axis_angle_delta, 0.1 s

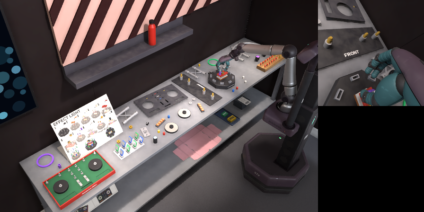R 585 143 176, 2 2 -100, 81 59 3, 32, tips 15 23 124, 24 70 125, 6 70 125, -10 40 66, -21 39 60. Base. Camera -604 1842 1588, 56 -49 -67, -66 -75 -1

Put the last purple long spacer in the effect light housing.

position: 0.0 0.0 0.0; rotation: -0.99 0.04 -0.10 0.1; gripper: 3.2; thumb: 0.0 0.0 0.0; index: 0.0 0.0 0.0; middle: 0.0 0.0 0.0; ring: 0.0 0.0 0.0; little: 0.0 0.0 0.0
base: 0.1 2.2 0.0
